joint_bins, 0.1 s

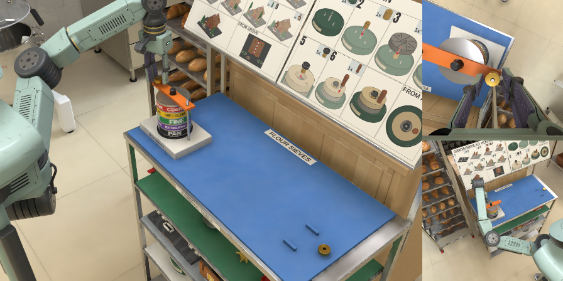R joints -53 110 71 77 74 112 140, 755 102 193, 0 0 -100, -15 99 0, 37. Torso joints 572. Camera -110 -838 962, 59 50 -63, 65 -76 0

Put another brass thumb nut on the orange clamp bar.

130 131 128 124 126 130 121 80 128
